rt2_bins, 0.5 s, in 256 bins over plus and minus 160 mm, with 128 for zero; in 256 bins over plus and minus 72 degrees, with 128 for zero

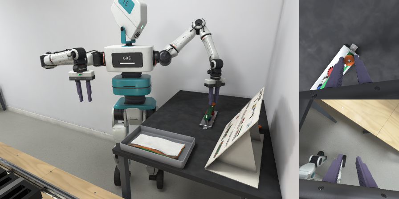R 382 -204 183, 0 -1 -100, 4 -100 1, 40. L 135 569 78, 0 0 -100, -42 91 0, 29. Base. Camera 1315 287 538, -93 -12 -35, -11 99 -3

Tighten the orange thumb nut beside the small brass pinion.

0 128 128 128 128 128 128 176 128 128 128 128 128 118 255 128 128 128
